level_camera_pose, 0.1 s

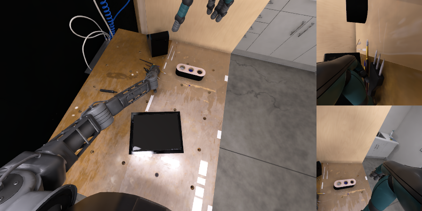R 91 200 311, -10 99 8, 83 4 55, 96, tips 15 -12 123, 21 106 124, 4 106 125, -13 107 122. L -62 749 565, -54 64 55, -71 1 -70, 23, tips 13 -19 124, 14 -71 125, 6 -43 74, -10 -40 66. Camera 759, 0 93 36, 100 0 0
R523550328490599508583504555096t500500500i500500500m500500500r500500500 L484687391446564555429501430023t500500500i500500500m500500500r500500500

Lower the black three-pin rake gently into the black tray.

L484689391446564554429500430023t503498501i501497501m500500501
